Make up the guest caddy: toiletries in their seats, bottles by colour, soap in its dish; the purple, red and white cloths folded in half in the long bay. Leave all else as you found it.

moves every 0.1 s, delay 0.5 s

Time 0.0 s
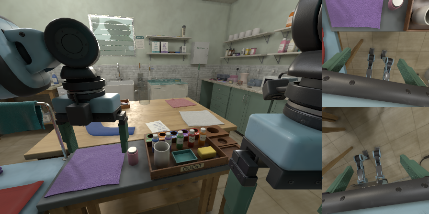C520 R538547272500600501600500499110e610516268 L465549307500600500600500500110e398515272 E500520

hold
B503498502
B510493507
B520486514
B531479521
B539474526
B544470530
B547468532
B548468533
B547469532
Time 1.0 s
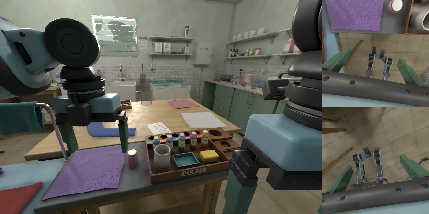C520 R538546272501600501600499499110e610516266 L465549307501600501600499500110e398515272 E500520

B543472529
B536476524
B528481519
B518488513
B508495506
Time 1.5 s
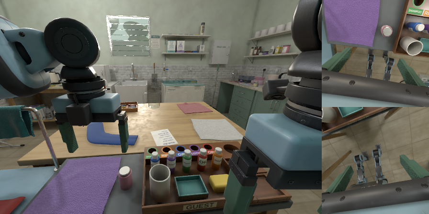C520 R537547272500600501600500499110e609516264 L465549307500600501600500500110e397515271 E500520

hold
hold
hold
hold
hold
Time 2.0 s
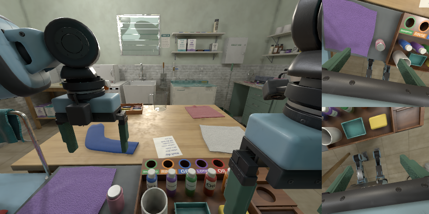C520 R537547272500600500600500499110e609516266 L465549307500600500600500500110e398515271 E500520

hold
hold
E498506
E489526
E478555
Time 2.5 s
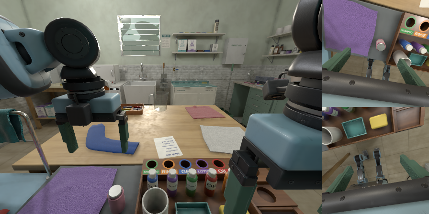C520 R538547272500600501600500499110e610516267 L465549307500600500600500500110e398515272 E500520

E469577
E469579
E477558
hold
hold
hold
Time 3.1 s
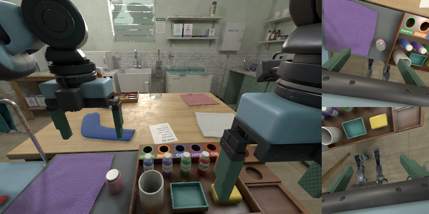C528 R535543274500600501600500505110e607513274 L460546305500600500600500505110e396512267 E497528

hold
hold
hold
R499501506500500500495
R498502513500500500483
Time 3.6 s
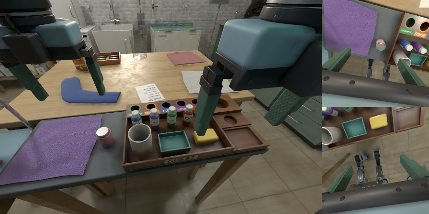C542 R530538279500600501599500514110e602507285 L453540302500600500599500515110e393506258 E491542

R496504523
R495505532500499500486
R494506537e494509508
R494506539500500500483e493507507
R494507540500500500500e491508508
R494508539500499500485e490508508
R494512536
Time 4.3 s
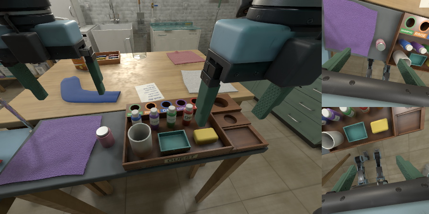C542 R529538285500600500599500514093e601509287 L453540302500600501599500515110e392506258 E491542

R495516532501500501494
R496523526
R497526520501500500496
R497522513
R498516508
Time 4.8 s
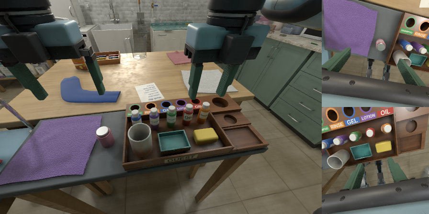C542 R526542305500600499599500516050e596514292 L453540302500600501599500515110e393506258 E491542

hold
R500502500
hold
R500500500
hold
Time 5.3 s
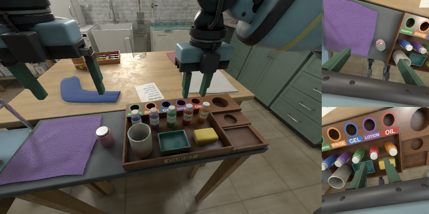C542 R524553318500600500599500516040e594521295 L453540302500600501599500515110e393506258 E491542

R500503500
R500507499
R499513499
R499517499e503504500
R499520499
R499522499
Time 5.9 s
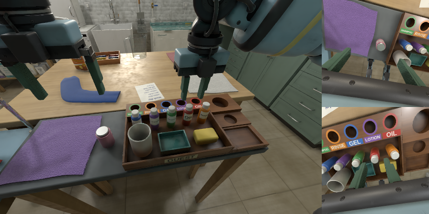C542 R524555319500600500599500516040e594522296 L453540302500600500599500515110e393506258 E491542

R499522500
R500519500500500501500
R500514500
R500509500
hold
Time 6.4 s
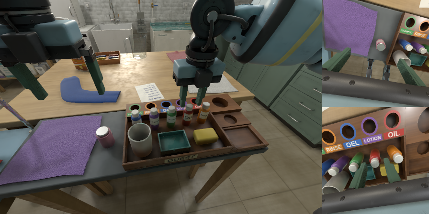C542 R524563319500600500599500516040e595524296 L453540302500600501599500515110e393506258 E491542

R500501500
hold
hold
R500500500500500500497
hold
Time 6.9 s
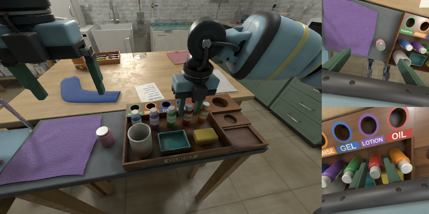C542 R523572319500600500599500516040e596529297 L453540302500600500599500515110e392506258 E491542

R500500500500500500497
hold
R500500500500500500497
hold
R500500500500500500497
hold
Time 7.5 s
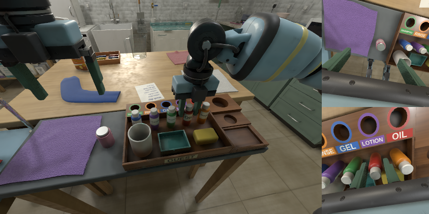C542 R523572319500600500599500516034e596529297 L453540302500600500599500515110e393506258 E491542

R500500500500500500497
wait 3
R500496500
R500490500
R500482500
R500477500
R502474504500500499500
R504474508
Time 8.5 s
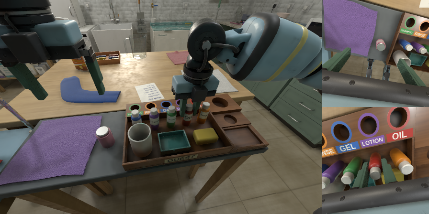C542 R523572319500600500599500516029e596529297 L453540302500600500599500515110e393506258 E491542

R509482516
R513492523e502496498
R515499526e502499499
R514500527e501494498
R514500527e501491497
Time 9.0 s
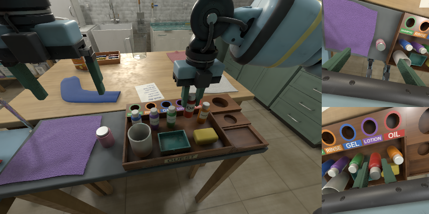C542 R524561320500600500599500516029e595525296 L453540302500600501599500515110e393506258 E491542

R514501526
R512508522
R509514516
R505514508
R502511502
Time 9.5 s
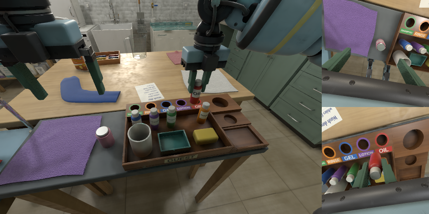C542 R531557332500600500599500516029e595522295 L453540302500600501599500515110e392506258 E491542

R500506500
hold
hold
hold
R500501500
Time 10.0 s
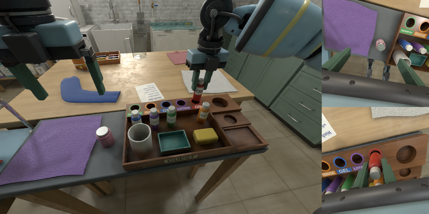C542 R536563341500600500599500516029e595524296 L453541302500600500599500515110e392506258 E491542

R499503500
R499505500
R500505500
R500505500
R500505500
R500505500
R500505500
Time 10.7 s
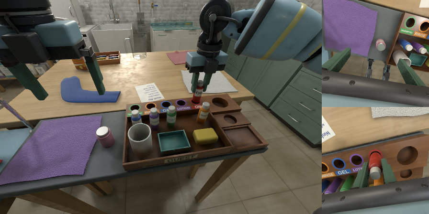C542 R536564341500600500599500516029e596525296 L453541302500600501599500515110e392506258 E491542

R500505500
R500505500
R500505500
R500506500
R500506500
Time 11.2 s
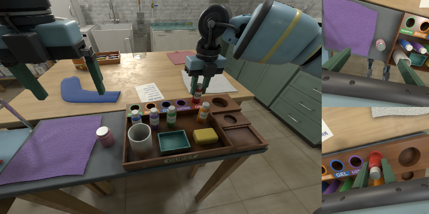C542 R536567341500600500599500516029e596526296 L453541302500600500599500515110e392506258 E491542

R500505500
R500505500
R500505500
R500504500
R500500500
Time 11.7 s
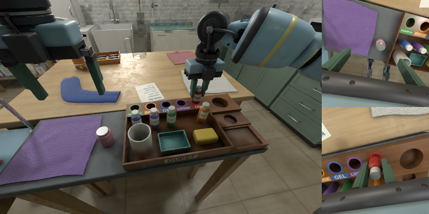C542 R536570341500600500599500516029e597528296 L453541302500600500599500515110e392506258 E491542

hold
hold
hold
hold
hold
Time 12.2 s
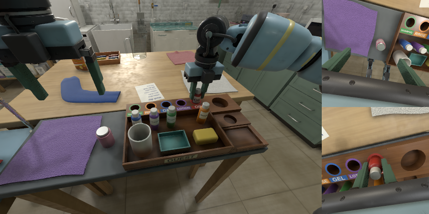C542 R536572341500600500599500516029e597529296 L453540302500600501599500515110e392506258 E491542

R500500500500500500511
hold
hold
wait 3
R500495500
R500490500
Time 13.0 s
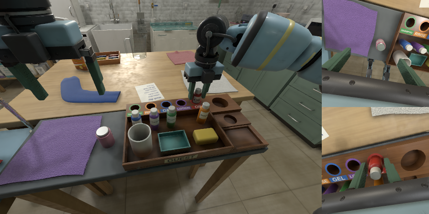C542 R536572341500600500599500516040e597529296 L453541302500600500599500515110e392506258 E491542

R499483500
R500477500
R500472499
R500472496
R501479486
R502488476
R503495471
R502500470e515497492
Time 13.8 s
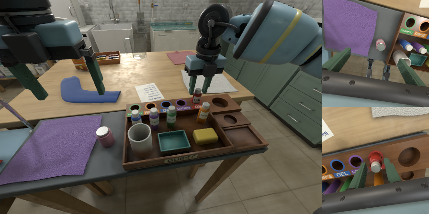C542 R536565341500600500599500516040e596526296 L453541302500600500599500515110e392506258 E491542

R502504471
R502508473
R501517483
R501525493
R500528498
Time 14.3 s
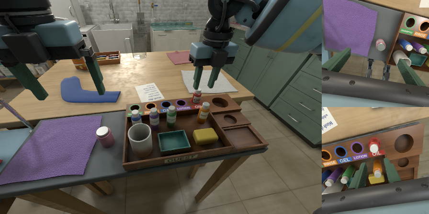C542 R536556332500600500599500516040e599522294 L453541302500600500599500515110e392506258 E491542

R500526499
R500520500
R500513500
R500506500
hold
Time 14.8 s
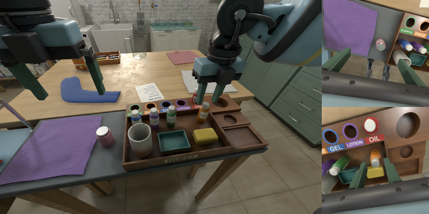C542 R537563321500600500599500516040e605525291 L453540302500600501599500515110e392506258 E491542

R500500500
hold
R500500500500500500497
hold
R500500500500500500497
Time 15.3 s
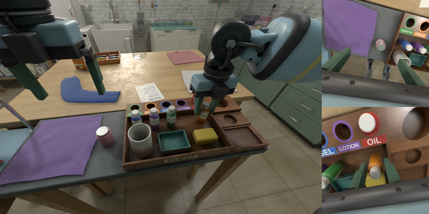C542 R537572321500600500599500516040e607529291 L453540302500600500599500515110e392506258 E491542

hold
R500500500500500500497
hold
R500500500500500500497
hold
R500500500500500501497
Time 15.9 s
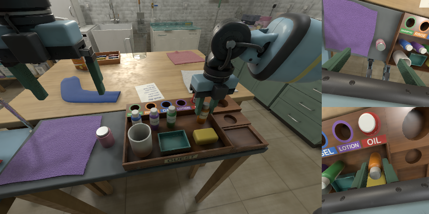C542 R537572321500600500599500516034e607529291 L453540302500600501599500515110e392506258 E491542

hold
hold
hold
R500495500e497493500
R500488500
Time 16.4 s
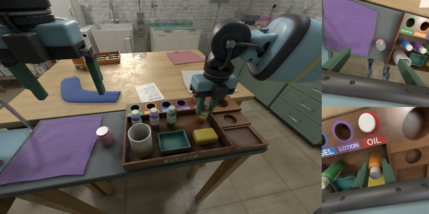C542 R537572321500600500599500516030e607529291 L453540302500600500599500515110e393506258 E491542

R500480500500500499500
R499474501
R492472504
R486475508
R478485512
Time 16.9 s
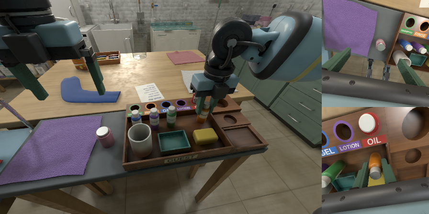C542 R537571321500600500599500516029e607529291 L453541302500600501599500515110e392506258 E491542

R472495515
R469501516
R468501515e467496510
R467500512e467495508
R466500509e466496507
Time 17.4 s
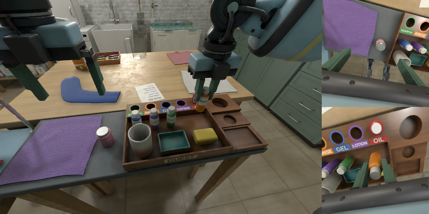C542 R533558323500600500599500516029e602523293 L453541303500600500599500515110e392506258 E491542

R465500506e467496505
R465501504
R466500504
R466502504
R471507504
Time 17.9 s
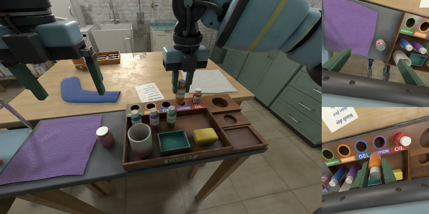C542 R516558331501600499599499516029e584520298 L453541302500600500599500515110e392506258 E491542

R478513503
R488514501
R496512500
R500507500
hold
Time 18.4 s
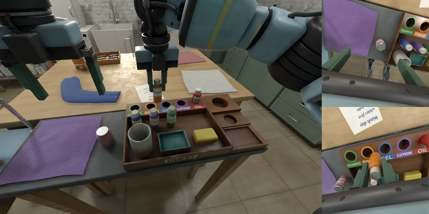C542 R497558333501600499599500516029e566519300 L453541302500600500599500515110e393506258 E491542

hold
R500500500
R500502501
R500504501
R499505500
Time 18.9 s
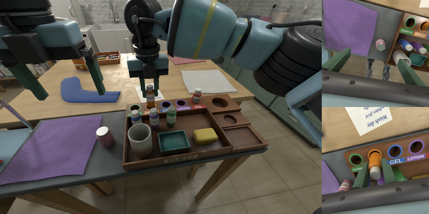C542 R493564334500600500599500516029e560522301 L453541302500600500599500515110e393506258 E491542

R499505500
R500505500
R500505500
R500505500
R500505500
R500505500
R500505500
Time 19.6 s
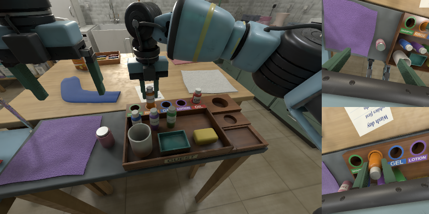C542 R492566334501600500599499516029e560523301 L453541302500600500599500515110e392506258 E491542

R500505500
R500505500
R500505500
R500505500
R500505500
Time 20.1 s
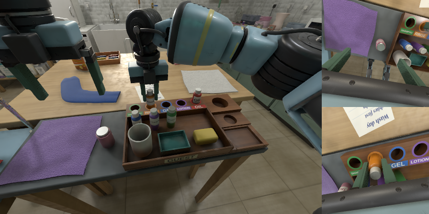C542 R492569334500600500599500516029e561525302 L453541302500600500599500515110e392506258 E491542

R500504500
R500503500
hold
R500500500
hold
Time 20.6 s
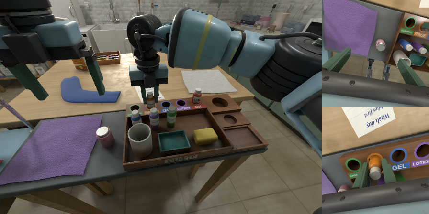C542 R492572334501600500599500516029e561526302 L453541302500600500599500515110e392506258 E491542

hold
hold
hold
hold
R500500500500500500511
hold
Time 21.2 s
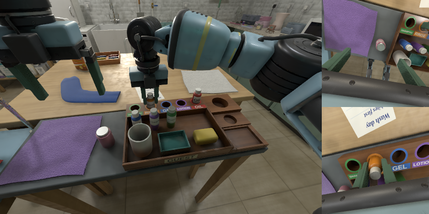C542 R492572334501600500599499516029e561527302 L453541302500600500599500515110e392506258 E491542

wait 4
R500496500
R500490500
R500482500
R500476499
R500472499
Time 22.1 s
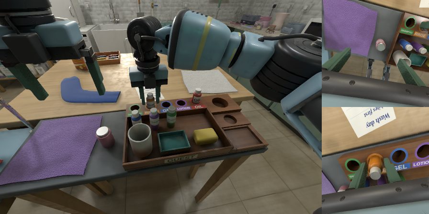C542 R492572334501600500599499516040e561527302 L453541302500600500599500515110e392506258 E491542

R501473496
R503480487
R505489477
R506495472
R506499471
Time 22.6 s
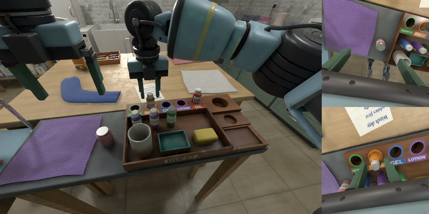C542 R492564334500600500599500516040e560523301 L453541302500600500599500515110e392506258 E491542

R506503471
R506508473
R504517483e511505501
R502526493e507508502
R500529498
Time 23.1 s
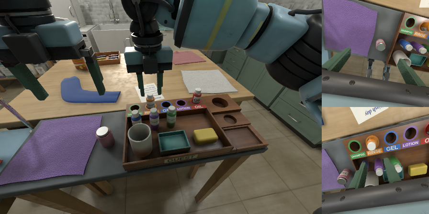C542 R494556324500600500599500516040e564519300 L453541302500600500599500515110e392506258 E491542

R500526499
R500519500
R500512500
R500506500
hold
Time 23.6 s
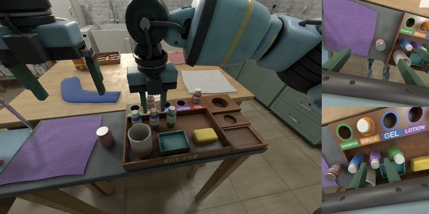C542 R496565314500600500599500516040e570520301 L453541302500600500599500515110e392506258 E491542

hold
hold
R500500500500500501497
hold
R500500500500500500497
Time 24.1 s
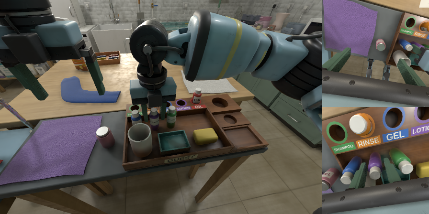C542 R496572314500600500599500516040e571525302 L453541302500600501599500515110e392506258 E491542

hold
R500500500500500500497
hold
R500500500500500500497
hold
R500500500500500500497
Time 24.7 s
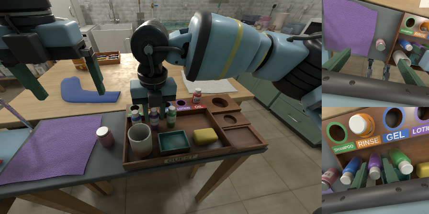C542 R496572314500600500599500516035e572525302 L453541302500600500599500515110e392506258 E491542

hold
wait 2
R500494500500500500497
R500487500
R499478500
R500470500
